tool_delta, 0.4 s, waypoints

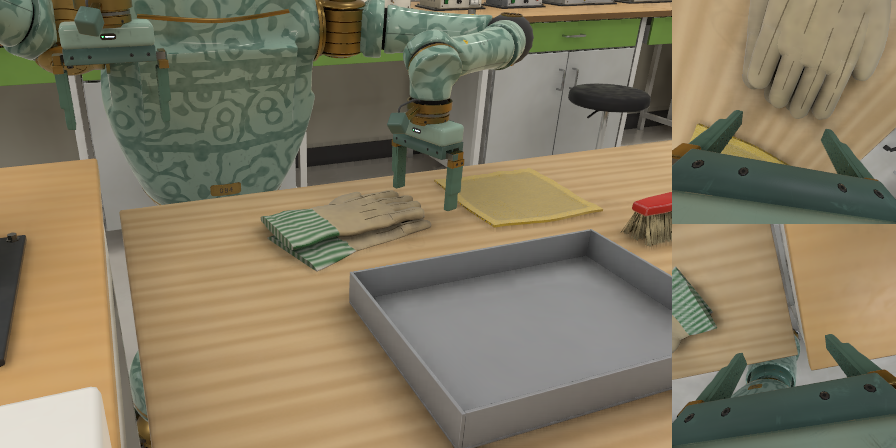R -291 225 823, 0 100 0, -94 0 -35, 110. L 147 382 949, 1 100 0, -60 0 80, 110. Camera 412, 0 42 91, 100 -1 0

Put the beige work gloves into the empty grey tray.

R500500500 L522502512500500500500
